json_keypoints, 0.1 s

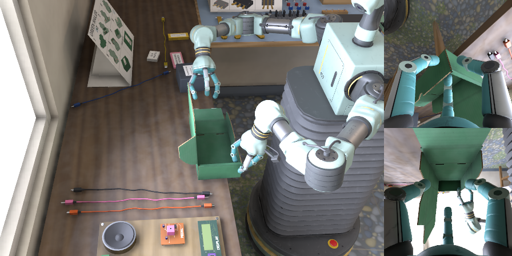R 526 -89 922, -4 77 -64, -87 29 40, 72, tips 0 -44 147, 38 22 147, -38 22 147. L 426 224 863, 26 0 -97, 28 96 8, 39, tips 0 27 146, 23 -14 146, -24 -14 146. Base. Camera 692 1113 1892, -7 -72 -69, -100 7 3
{"right": {"points": [530.9, -181.2, 998.5, 566.2, -102.4, 903.3, 486.2, -75.6, 940.4], "thumb": [0.0, -44.3, 146.7], "index": [38.3, 22.0, 146.6], "middle": [-38.0, 21.8, 147.1]}, "left": {"points": [395.0, 223.7, 979.4, 434.1, 252.1, 865.7, 417.6, 196.0, 861.1], "thumb": [0.0, 27.3, 146.3], "index": [23.4, -13.5, 146.3], "middle": [-23.9, -13.9, 145.9]}, "base": [0.0, 0.0, 0.000]}

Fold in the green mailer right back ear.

{"right": {"points": [566.3, -174.4, 946.4, 601.7, -90.5, 855.7, 521.7, -65.8, 894.2], "thumb": [0.0, -43.4, 146.7], "index": [37.6, 21.7, 146.7], "middle": [-38.0, 22.0, 147.0]}, "left": {"points": [406.8, 214.6, 1019.2, 446.7, 241.4, 905.4, 423.8, 187.7, 899.8], "thumb": [0.0, 27.0, 146.3], "index": [23.4, -13.7, 146.3], "middle": [-24.2, -14.2, 146.1]}, "base": [-0.1, -0.1, 0.000]}
